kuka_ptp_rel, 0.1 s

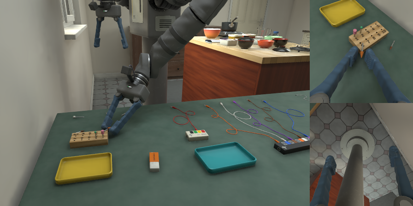R joints 109 -11 -96 102 -100 91 -148, 290 178 211, 0 0 -100, 78 -62 0, 124. L joints 8 95 -62 125 7 -66 -37, 391 575 20, 67 42 -62, 54 -84 0, 17. Camera 486 1138 336, -36 -85 -39, -92 39 1

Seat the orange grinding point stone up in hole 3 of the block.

L: GRIP(8.6)
